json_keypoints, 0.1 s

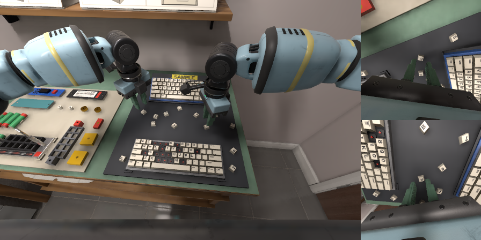R 510 -98 62, -1 0 -100, 97 24 -1, 25. L 587 156 63, 1 0 -100, 79 -62 1, 25. Base. Head 0 51. Camera 213 0 428, 62 0 -78, 0 -100 0
{"right": {"points": [511.8, -97.9, 182.0, 488.5, -103.2, 62.3, 532.4, -92.6, 61.8]}, "left": {"points": [586.3, 156.4, 183.3, 605.3, 142.3, 63.4, 569.7, 170.4, 63.1]}, "base": [0.0, 0.0, 0.000], "head": [0.001, 0.898]}

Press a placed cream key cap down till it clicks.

{"right": {"points": [512.9, -100.0, 180.0, 489.7, -105.7, 60.3, 533.5, -94.4, 59.8]}, "left": {"points": [586.3, 156.5, 182.3, 605.2, 142.4, 62.5, 569.7, 170.5, 62.2]}}
